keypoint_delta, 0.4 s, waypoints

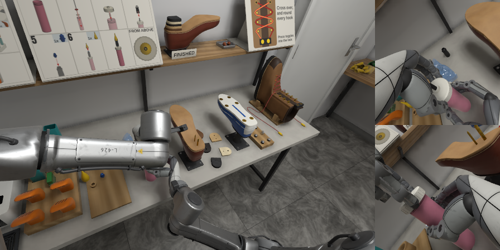R -96 603 455, -91 13 39, 40 1 92, 40, tips 13 19 134, 25 74 136, 6 75 135, -11 76 131. L -99 537 454, -1 100 -1, 52 0 -85, 47, tips 13 -18 134, 26 -81 135, 6 -82 136, -11 -44 67. Base. Camera 713, 5 67 74, 100 -7 0

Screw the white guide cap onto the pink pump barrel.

R500500500505500514493500486t496531492i499485496m500492497r500496499 L498501497448500508552500492t502470492i498515497m500516495r500499496 B500500500
